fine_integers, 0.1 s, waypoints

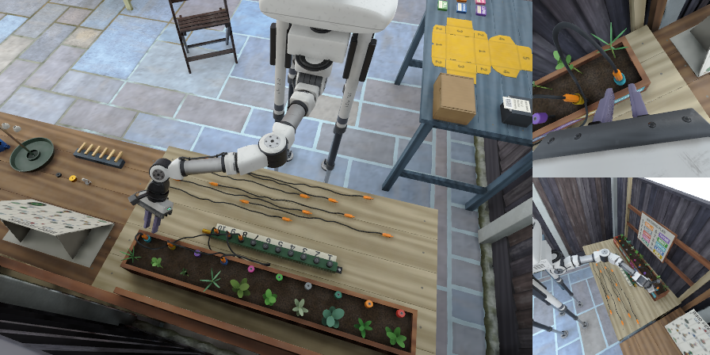R 896 -404 155, 63 -15 -77, -24 -97 -1, 26. Base. Camera 1146 114 1151, -48 -16 -86, -29 96 -2
89554,-40369,15459,28627,-3470,10417,2606,0,0,0

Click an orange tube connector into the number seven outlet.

80449,-37896,16459,29347,-4961,9401,2606,53,24,-6
